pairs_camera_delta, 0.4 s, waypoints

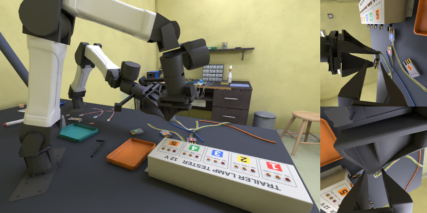R 31 28 504, 22 84 49, 50 -53 69, 32. L 4 19 514, 86 42 -28, -15 74 65, 25. Camera 279, -2 -96 -30

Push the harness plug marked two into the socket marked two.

R: position x=+0 y=+0 z=+0 grip=-10 | L: position x=+11 y=+10 z=-1 rotation rx=+0.4 ry=-0.2 rz=+0.5
